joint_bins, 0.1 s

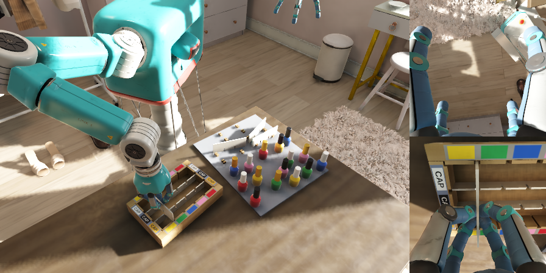R joints 65 125 -89 124 101 -57 -9, 259 -547 71, 5 0 -100, 95 32 5, 1, tips 0 -7 122, 7 0 122, 0 7 123, -7 0 122. L joints 114 57 -82 87 -63 98 -35, 476 194 302, 0 0 -100, 0 -100 0, 126, tips 0 73 123, 73 0 123, 0 -73 123, -73 0 123. Torso joints 375. Base. Camera 518 -907 692, -25 69 -68, 94 33 -1

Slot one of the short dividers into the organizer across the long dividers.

127 127 127 128 127 129 129 0 128 128 128 128 128 128 128 128 128 128 128 128 128 128 128 128 128 128 128 255 128 128 128 128 128 128 128 128 128 128 128 128 128 128 128 128
